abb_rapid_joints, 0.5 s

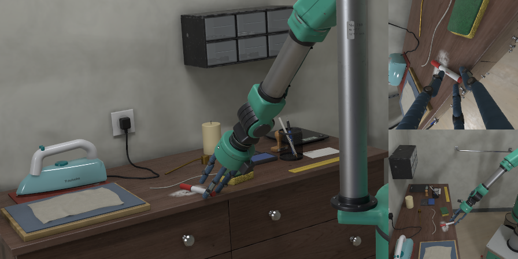R joints -53 -6 90 57 -78 -5 -79, 489 644 26, 32 56 -76, 57 -76 -32, 47. Torso joints 164. Camera -1256 156 631, 93 28 -23, 27 -96 -7
MoveAbsJ [-52.6,-6.4,90.3,57.3,-77.7,-5.2,-78.9], vmax, fine, tool0;
g_MoveTo 47.5;
Set_torso [163.9];

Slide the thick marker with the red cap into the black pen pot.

MoveAbsJ [-52.6,-5.5,90.0,56.9,-77.7,-5.5,-78.9], vmax, fine, tool0;
g_MoveTo 39.1;
